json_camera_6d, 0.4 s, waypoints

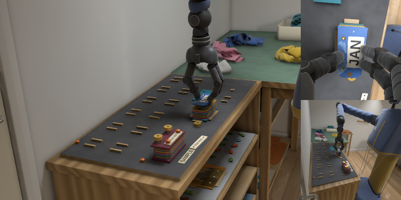R 186 -22 1498, 9 93 35, 89 8 -45, 30, tips 0 -24 177, 15 29 178, -15 28 179. Base. Camera 617, -6 -93 -36
{"arm": {"position": [0.186, -0.022, 1.498], "rotation": [0.445, -0.351, 0.824, 0.891, 0.078, -0.448], "gripper": 0.030, "thumb": [0.000, -0.024, 0.177], "index": [0.015, 0.029, 0.178], "middle": [-0.015, 0.028, 0.179]}, "base": [0.000, 0.000, 0.000]}

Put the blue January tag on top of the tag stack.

{"arm": {"position": [0.187, -0.014, 1.501], "rotation": [0.445, -0.351, 0.824, 0.891, 0.079, -0.447], "gripper": 0.015, "thumb": [0.000, -0.012, 0.173], "index": [0.015, 0.020, 0.176], "middle": [-0.015, 0.017, 0.176]}, "base": [0.000, 0.000, 0.000]}
